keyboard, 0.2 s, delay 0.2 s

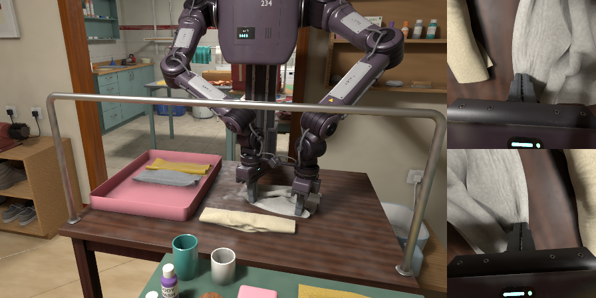R 93 496 867, 6 100 -5, -61 0 -79, 2. L 225 496 794, -6 100 3, 42 0 91, 2. Base. Camera 510, 0 35 94, 100 0 0

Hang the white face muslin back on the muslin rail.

R> r4 q1 x1 L> r4 w1 x2
